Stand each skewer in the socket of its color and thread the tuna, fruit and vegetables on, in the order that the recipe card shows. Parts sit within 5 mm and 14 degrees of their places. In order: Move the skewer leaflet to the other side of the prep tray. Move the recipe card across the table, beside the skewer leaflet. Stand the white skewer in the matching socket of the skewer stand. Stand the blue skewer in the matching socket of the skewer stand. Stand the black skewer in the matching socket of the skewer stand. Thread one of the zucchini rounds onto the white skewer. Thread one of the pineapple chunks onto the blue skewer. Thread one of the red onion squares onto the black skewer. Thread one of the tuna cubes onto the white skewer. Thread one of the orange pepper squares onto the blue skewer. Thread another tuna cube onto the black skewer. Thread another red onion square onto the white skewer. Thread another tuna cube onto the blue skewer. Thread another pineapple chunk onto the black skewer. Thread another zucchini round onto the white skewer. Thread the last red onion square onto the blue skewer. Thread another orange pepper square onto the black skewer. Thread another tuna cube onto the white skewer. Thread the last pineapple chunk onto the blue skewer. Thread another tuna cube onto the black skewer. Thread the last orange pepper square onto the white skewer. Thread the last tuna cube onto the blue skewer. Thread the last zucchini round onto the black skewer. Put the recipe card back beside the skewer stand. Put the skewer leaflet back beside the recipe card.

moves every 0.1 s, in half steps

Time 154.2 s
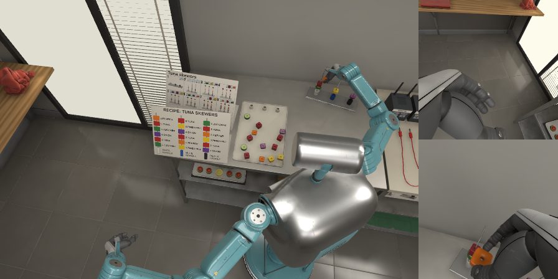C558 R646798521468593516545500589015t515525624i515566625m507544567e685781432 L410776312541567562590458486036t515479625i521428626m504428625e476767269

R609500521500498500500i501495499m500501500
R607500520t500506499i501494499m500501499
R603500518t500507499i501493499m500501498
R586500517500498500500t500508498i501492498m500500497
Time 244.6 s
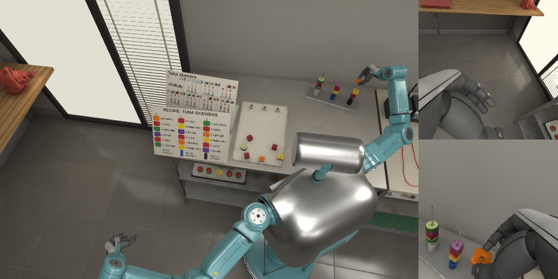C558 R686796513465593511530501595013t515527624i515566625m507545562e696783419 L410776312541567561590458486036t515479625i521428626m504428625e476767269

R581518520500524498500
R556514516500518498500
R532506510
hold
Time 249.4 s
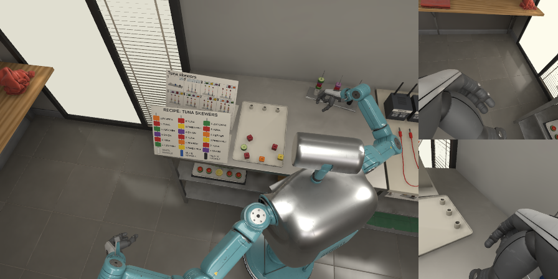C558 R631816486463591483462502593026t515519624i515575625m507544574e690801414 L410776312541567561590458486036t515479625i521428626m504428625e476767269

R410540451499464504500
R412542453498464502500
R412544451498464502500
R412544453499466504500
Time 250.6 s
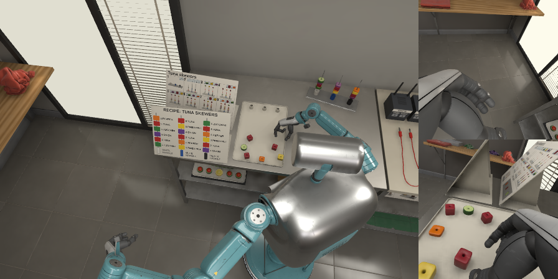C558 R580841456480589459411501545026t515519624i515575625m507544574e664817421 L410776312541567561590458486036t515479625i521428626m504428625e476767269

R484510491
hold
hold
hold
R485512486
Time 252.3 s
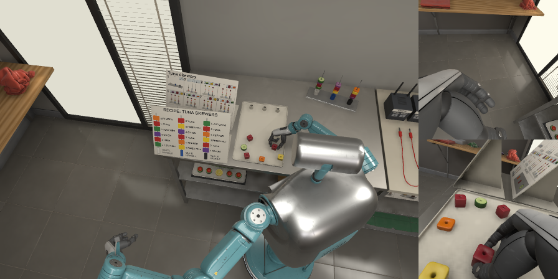C558 R573855450480589460410500544012t515529624i515566625m507544572e660824416 L410776312541567561590458486036t515479625i521428626m504428625e476767269

Rm500500497
Rm500500497
R500492500m500500497
R500476500
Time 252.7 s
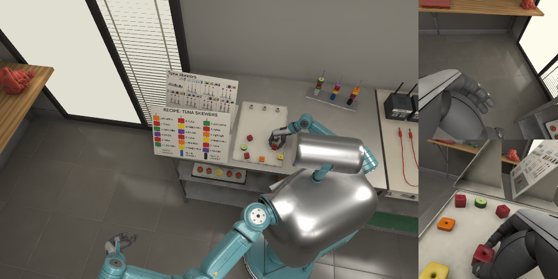C558 R573854450480589460410500544012t515529624i515566625m507544568e660823416 L410776312541567561590458486036t515479625i521428626m504428625e476767269

R507458507500504500500m500500497
R520446519500510500500
R539442538500518500500m500500497
R559448559498530500500
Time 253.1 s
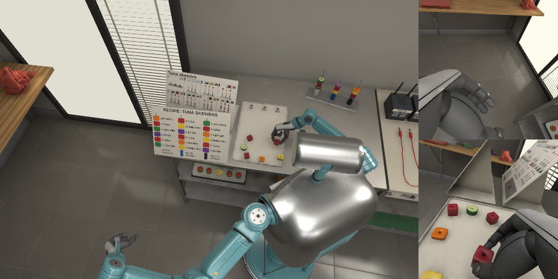C558 R577844454477589461414500550012t515529624i515566625m507544565e663820418 L410776312541567561590458486036t515479625i521428626m504428625e476767269

R572456573498538500500
R575458576500540500500m500501499
R575458576500540500500
R575458576500540500500
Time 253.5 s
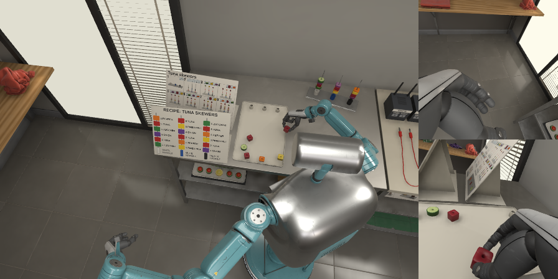C558 R592834470467589469431500573012t515529624i515566625m507545563e672815419 L410776312541567562590458486036t515479625i521428626m504428625e476767269

R575458576500540500500
R575458576500540500500
R572458574500540500500e514480510
R572456574500540500500
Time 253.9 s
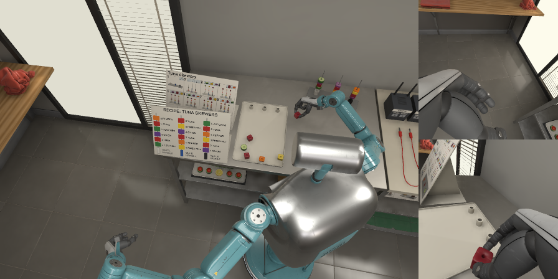C558 R607825487459589479455500589012t515529624i515566625m507545563e677810420 L410776312541567561590458486036t515479625i521428626m504428625e476767269

R572458574500540498500
R575458576500540498500
R572458574502540500500
R572456574502540500500
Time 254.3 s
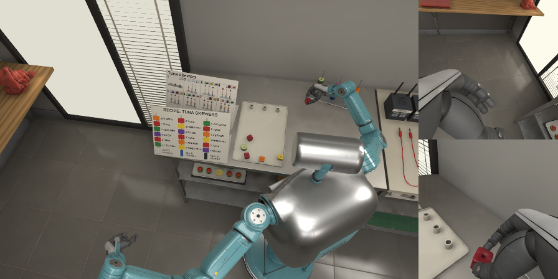C558 R622816503455589492483500598012t515529624i515566625m507545563e679804424 L410776312541567561590458486036t515479625i521428626m504428625e476767269

R572458574500540498500
R572458574500540498500
R570458575500540500500
R570456575502540500500
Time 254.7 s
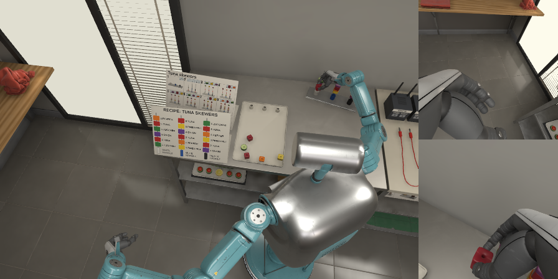C558 R638807519454589504512501599012t515529624i515566625m507545563e678797431 L410776312541567561590458486036t515479625i521428626m504428625e476767269

R568458573502540498500
R566460572500538498500
R555468559500532500500
R538478542502524500500
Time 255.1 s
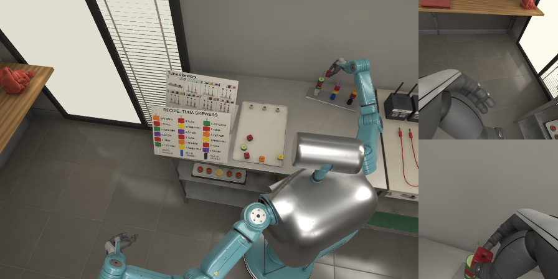C558 R650800533457589515535501594012t515529624i515566625m507545563e673788439 L410776312541567561590458486036t515479625i521428626m504428625e476767269

R521488525502514498500
hold
Rt499511497i502489497
hold
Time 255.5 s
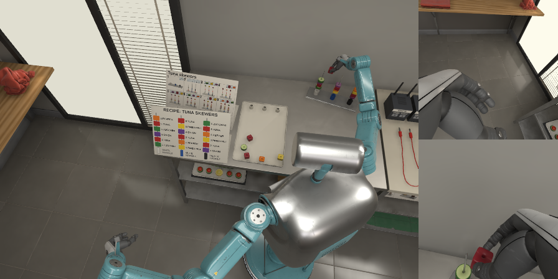C558 R654797537459589519543501590012t515529624i515566625m507545563e671786440 L410776312541567561590458486036t515479625i521428626m504428625e476767269

R500500500
R499500504498500500500
R487500521490502502500
R474498535481502505500t502510497
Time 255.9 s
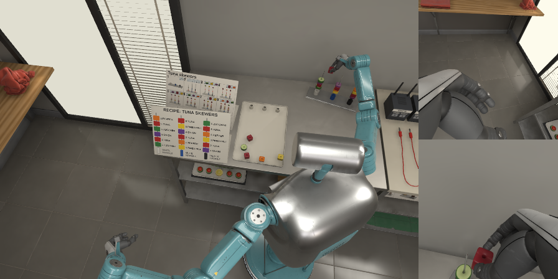C558 R654798539458589517543503590012t513529624i515566625m507545563e668784443 L411776312541567561590458486036t515479625i521428626m504428625e476767269

R470496538477502506500
R477496529476502504500
R488502514484500503500
R495510505
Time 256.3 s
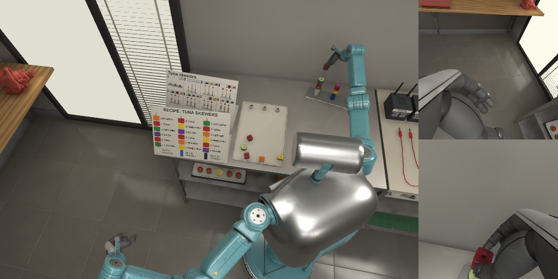C558 R649797544455589503544519588012t514529624i515566625m507545563e655768451 L410776312541567561590458486036t515479625i521428626m504428625e476767269

R500520502
R502524502
R502542500
R500560500
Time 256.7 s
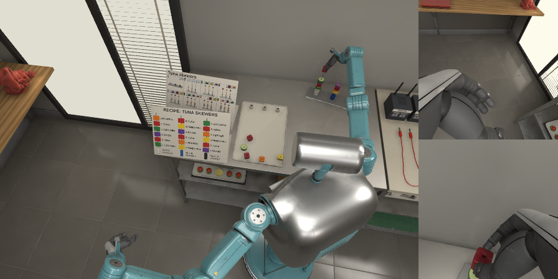C558 R649801545455589503543519588012t514529624i515566625m507545563e655771450 L410776312541567561590458486036t515479625i521428626m504428625e476767269

R500572500
R500574500
R500552500t503512497i501490498
R500526498
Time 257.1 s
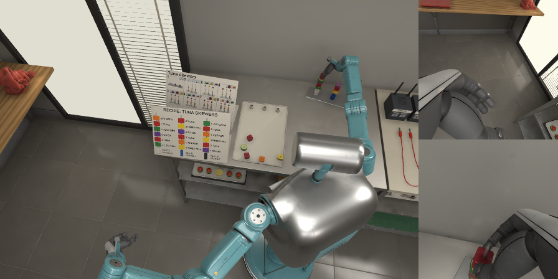C558 R649816545455589503544519588012t514528624i516565624m507545563e655778449 L410776312541567561590458486036t515479625i521428626m504428625e476767269

R500508498
R500504500
hold
hold
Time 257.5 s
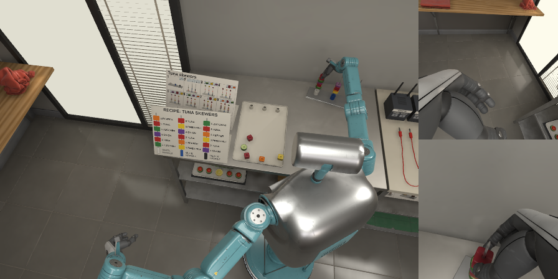C558 R649818545455589503544519588012t514528624i515565625m507545563e656779449 L410776312541567561590458486036t515479625i521428626m504428625e476767269

hold
hold
hold
hold
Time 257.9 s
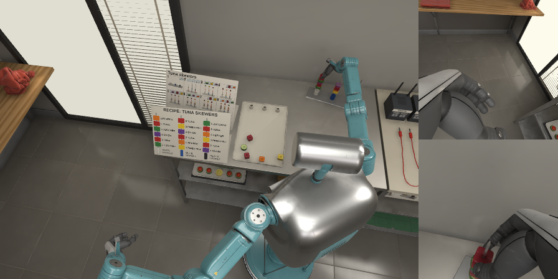C558 R649818545455589503544519588012t515529624i515565625m507545563e655779449 L410776312541567561590458486036t515479625i521428626m504428625e476767269

hold
R500498500t501508498i501493498
Rt500502500i500498500
R500496500t500499500i500501500
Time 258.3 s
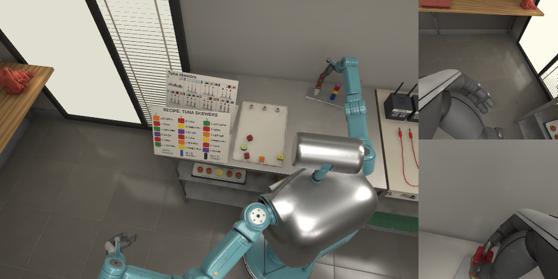C558 R649817545455589503544519588012t514528624i515566625m507545563e655778449 L410776312541567561590458486036t515479625i521428626m504428625e476767269

R500494500t500499500i500501500
R500484500t500498500i500502500
R500468500t500498500i500502500
R500440502t501494500i500506500m500499502
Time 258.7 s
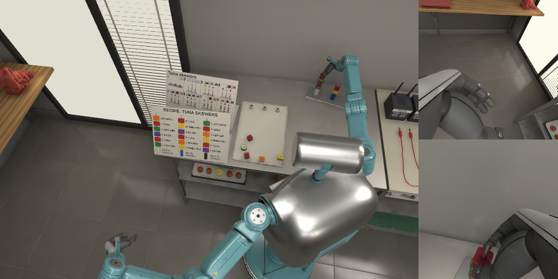C558 R649814545455589503544519588016t514526624i515568625m507545563e655777449 L410776312541567561590458486036t515479625i521428626m504428625e476767269

R498420500t501497500i500503500m500499506
R480422491500492500500t501493500i500507500m500498507
R460440479502484502500i500504500m499499507
R437468467502474502500m499500505
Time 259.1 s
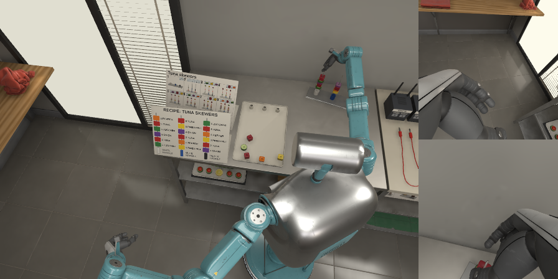C558 R645799543454589501539518590025t515519624i515575625m507543570e655773450 L410776312541567561590458486036t515479625i521428626m504428625e476767269

R424490459503466504500i500501500
R414502452503462504500m500501502
R416506448503462504500
R421512443503460504500m500500501e509544482
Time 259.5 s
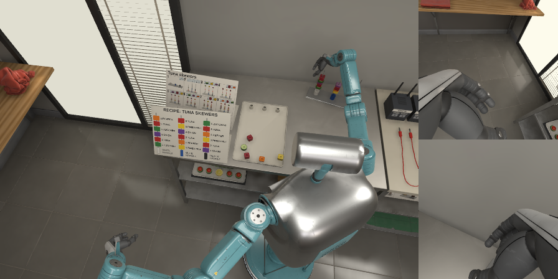C558 R628798533454588492515516598027t515518624i515576625m506544574e656783448 L410776312541567561590458486036t515479625i521428626m504428625e476767269

R430518437503460506500
R441526431503462506500
R448532426503462504500
R455540421503462504500
